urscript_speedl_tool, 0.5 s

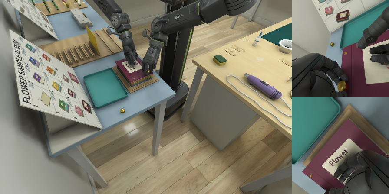R -56 482 629, 48 22 -85, -11 98 19, 18, tips 13 24 105, 20 55 105, 5 55 105, -8 34 56, -18 33 50. L 14 509 591, 1 100 2, 46 -2 89, 12, tips 6 -27 103, 21 -51 104, 5 -53 105, -8 -36 47, -18 -35 42. Base. Camera 1368, 1 77 64, 100 -1 0

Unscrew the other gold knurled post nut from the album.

speedl(in_tool([-0.001, 0.000, 0.001, 0.00, 0.00, 0.00]), a=5) # right
rq_move(184) # right
set_thumb([0.000, 0.000, 0.000]) # right
set_index([0.000, 0.000, 0.000]) # right
set_middle([0.000, 0.000, 0.000]) # right
set_ring([0.000, 0.000, 0.000]) # right
set_little([0.000, 0.000, 0.000]) # right
speedl(in_tool([-0.004, 0.002, 0.000, -0.01, -0.01, 1.72]), a=5) # left
rq_move(158) # left
set_thumb([0.009, 0.013, 0.002]) # left
set_index([-0.004, -0.023, 0.002]) # left
set_middle([0.001, -0.018, 0.002]) # left
set_ring([0.000, 0.001, 0.008]) # left
set_little([0.000, 0.003, 0.013]) # left
set_base([0.000, 0.000, -0.002])
